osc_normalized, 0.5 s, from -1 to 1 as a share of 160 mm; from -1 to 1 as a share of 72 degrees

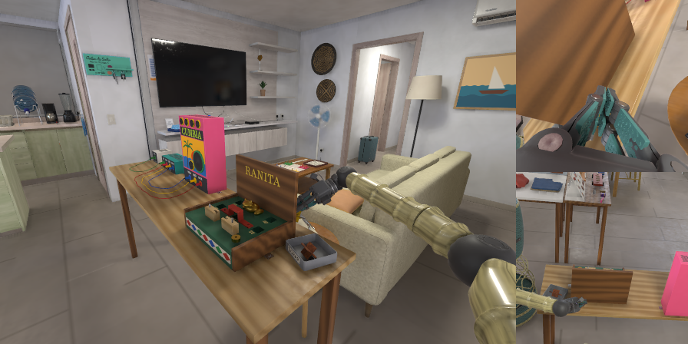R 958 -317 14, 5 86 -51, 54 -45 -71, 2. Base. Camera 143 -17 433, 94 -16 -30, -17 -99 0

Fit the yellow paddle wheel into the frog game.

[0.005, 0.016, 0.593, 0.000, -0.003, -0.001, 1.00, 0.000, 0.000, 0.000]
